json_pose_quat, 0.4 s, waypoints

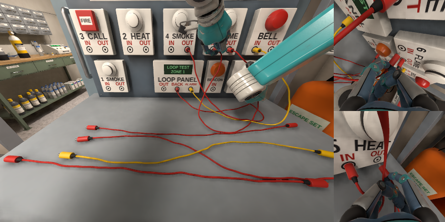R 591 -361 63, 61 -70 -38, -79 -52 -32, 0, tips 0 24 80, 6 0 124, 0 -5 97, -10 0 125. L 595 -173 223, 61 -52 -59, 79 38 49, 0, tips 0 -24 80, 8 0 124, 0 5 96, -8 0 124. Base. Head 0 32. Camera 166 0 246, 85 0 -53, 0 -100 0
{"right": {"position": [0.591, -0.361, 0.063], "rotation": [0.137, 0.685, -0.470, 0.540], "gripper": 0.000, "thumb": [0.000, 0.024, 0.080], "index": [0.006, 0.000, 0.124], "middle": [0.000, -0.005, 0.097], "ring": [-0.010, 0.000, 0.125]}, "left": {"position": [0.595, -0.173, 0.223], "rotation": [0.451, 0.558, 0.697, -0.012], "gripper": 0.000, "thumb": [0.000, -0.024, 0.080], "index": [0.008, 0.000, 0.124], "middle": [0.000, 0.005, 0.096], "ring": [-0.008, 0.000, 0.124]}, "base": [0.000, 0.000, 0.000], "head": [0.000, 0.556]}

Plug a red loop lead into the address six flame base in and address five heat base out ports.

{"right": {"position": [0.602, -0.362, 0.065], "rotation": [0.142, 0.681, -0.476, 0.538], "thumb": [0.000, 0.023, 0.084], "index": [-0.003, 0.000, 0.119], "middle": [0.000, -0.011, 0.087], "ring": [0.003, 0.000, 0.119]}, "left": {"position": [0.606, -0.172, 0.222], "rotation": [0.439, 0.563, 0.700, -0.025], "thumb": [0.000, -0.023, 0.084], "index": [-0.002, 0.000, 0.119], "middle": [0.000, 0.011, 0.086], "ring": [0.002, 0.000, 0.119]}}
